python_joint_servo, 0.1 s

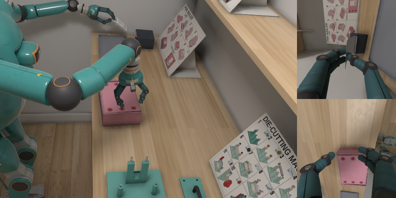R joints 91 58 -66 90 89 -91 -130, 542 -201 1001, 11 0 -99, -99 -3 -11, 58, tips 0 -38 145, 12 37 146, -12 37 147. L joints 3 61 20 88 96 -28 -37, 539 587 988, 96 -10 -25, -25 3 -97, 0, tips 0 6 144, 12 -6 146, -12 -6 146. Torso joints 472. Base. Camera 353 -1071 1723, 22 75 -62, 97 -18 13
right.servo_j([1.596, 1.021, -1.154, 1.565, 1.556, -1.582, -2.278])
right.gripper.move(0.058)
right.move_thumb(0.000, -0.038, 0.145)
right.move_index(0.012, 0.037, 0.146)
right.move_middle(-0.012, 0.037, 0.147)
left.servo_j([0.052, 1.062, 0.351, 1.537, 1.674, -0.489, -0.637])
left.gripper.move(0.000)
left.move_thumb(0.000, 0.006, 0.144)
left.move_index(0.012, -0.006, 0.146)
left.move_middle(-0.012, -0.006, 0.146)
torso.move(0.472)
base.move(0.000, 0.000, 0.000)

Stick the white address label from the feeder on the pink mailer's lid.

right.servo_j([1.596, 1.008, -1.158, 1.543, 1.552, -1.580, -2.289])
right.move_thumb(0.000, -0.039, 0.145)
right.move_index(0.012, 0.038, 0.146)
right.move_middle(-0.012, 0.038, 0.147)
left.servo_j([0.005, 1.084, 0.278, 1.725, 1.321, -0.392, -0.222])
left.move_thumb(0.000, -0.012, 0.135)
left.move_index(0.012, 0.011, 0.138)
left.move_middle(-0.012, 0.011, 0.137)
